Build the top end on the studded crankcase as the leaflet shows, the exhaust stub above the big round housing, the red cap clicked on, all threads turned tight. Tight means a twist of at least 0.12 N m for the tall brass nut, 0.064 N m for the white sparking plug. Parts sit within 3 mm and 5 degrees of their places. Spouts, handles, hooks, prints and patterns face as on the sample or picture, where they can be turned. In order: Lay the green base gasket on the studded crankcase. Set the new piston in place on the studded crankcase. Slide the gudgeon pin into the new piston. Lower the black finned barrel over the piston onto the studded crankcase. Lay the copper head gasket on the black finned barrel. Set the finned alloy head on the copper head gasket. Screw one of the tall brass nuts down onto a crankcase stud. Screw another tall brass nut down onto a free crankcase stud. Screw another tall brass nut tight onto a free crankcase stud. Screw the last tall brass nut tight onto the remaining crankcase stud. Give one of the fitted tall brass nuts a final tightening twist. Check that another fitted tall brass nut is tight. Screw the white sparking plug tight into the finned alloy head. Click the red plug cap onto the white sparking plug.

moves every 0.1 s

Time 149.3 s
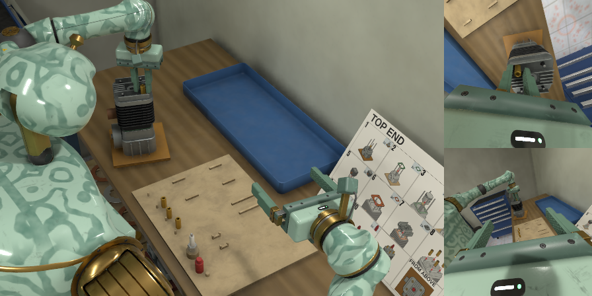C540 R531682445457507590590509542110e526720345 L454726580500600500400500507022e388675551

L500499499500441499500
L500499500500441500500
L500500500500452500478
L499500500500474500500
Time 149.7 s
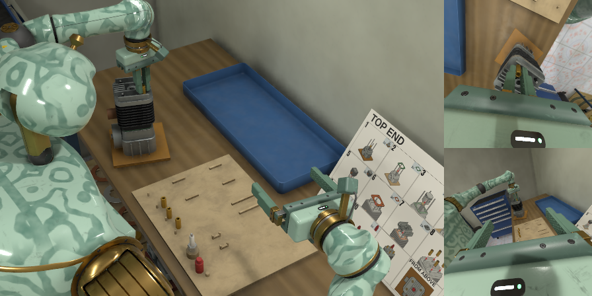C540 R531682445457507590590509542110e526720345 L454726580500600499419500441011e388672550

hold
hold
L500500500500512500500
L500500500500534500500
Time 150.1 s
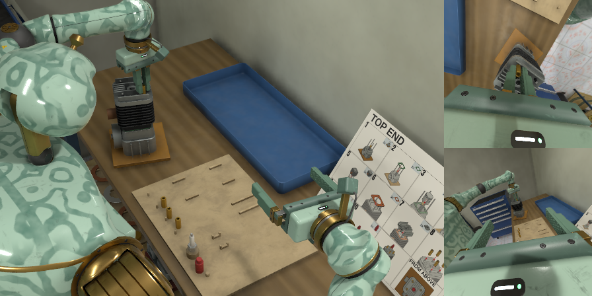C540 R531682445457507590590509542110e526720344 L454726580500600499416500446011e388672550

L500500500500552500500
L500500500500558500500
L500500500500552500500
L500500500500537500500
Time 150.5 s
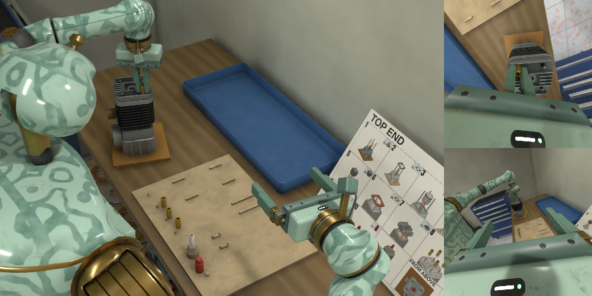C540 R531682445457507590590509542110e526720345 L454726580500600500402500519011e388675551

L500500500500525500500
L500500500500520500500
L500500500500500500500
hold
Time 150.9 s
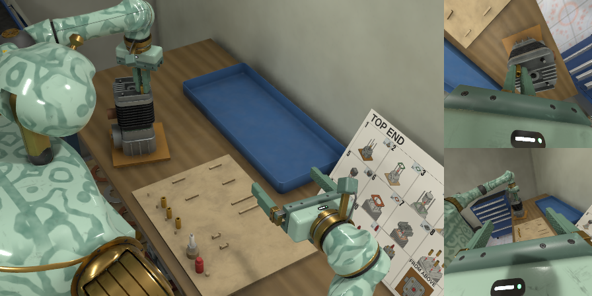C540 R531682445457507590590509542110e526720345 L454726580500600500405500532011e388676551

hold
hold
hold
L500500500500500500513
hold
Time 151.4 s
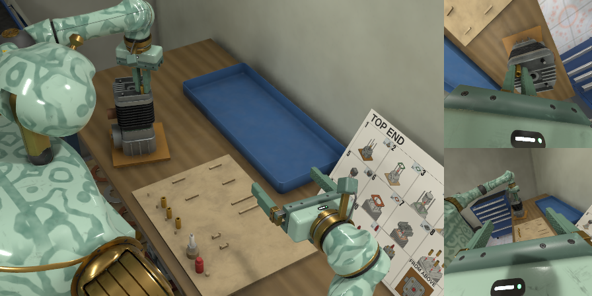C540 R531682445457507590590509542110e526720345 L454726580500600500405500531024e388676551

hold
hold
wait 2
L500485499
L501472494
